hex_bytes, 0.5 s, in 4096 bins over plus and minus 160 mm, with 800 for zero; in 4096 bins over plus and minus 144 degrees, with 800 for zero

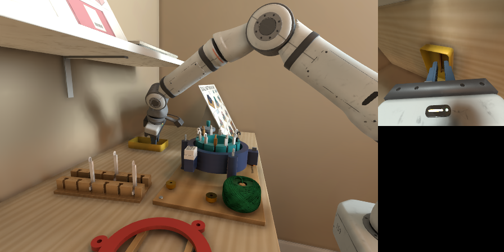R -131 241 780, -14 85 51, -23 48 -85, 16. Base. Camera 1060, 1 22 98, 100 -3 0

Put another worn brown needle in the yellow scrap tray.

7E67BF7967FD802800DBA800800800
